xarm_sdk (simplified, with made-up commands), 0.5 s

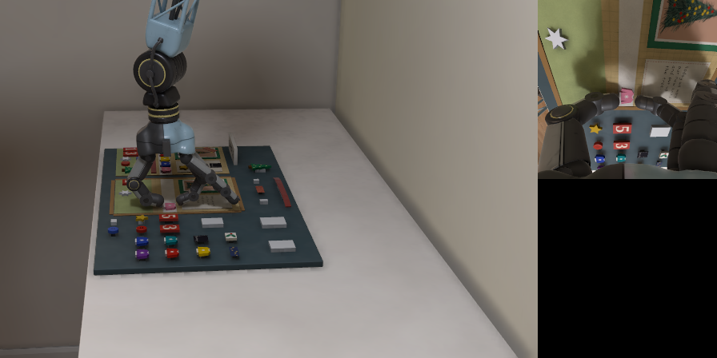R 520 119 874, 6 -1 -100, 99 -12 6, 23, tips 0 -24 158, 30 116 165, 0 22 160, -30 125 157. Camera 249 -1532 1542, 26 90 -34, 96 -27 3
arm.set_servo_cartesian([520.0, 118.7, 873.8, 176.7, 0.0, 82.8])
arm.set_gripper_position(127)
arm.move_thumb(0.0, -24.2, 158.1)
arm.move_index(30.3, 115.7, 164.6)
arm.move_middle(0.0, 21.8, 160.4)
arm.move_ring(-30.3, 124.5, 156.9)

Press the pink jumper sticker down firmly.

arm.set_servo_cartesian([519.2, 120.0, 878.3, 175.8, 0.0, 82.7])
arm.set_gripper_position(39)
arm.move_thumb(0.0, -17.9, 158.2)
arm.move_index(30.3, 124.7, 156.8)
arm.move_middle(0.0, 12.5, 160.4)
arm.move_ring(-30.3, 124.7, 156.7)
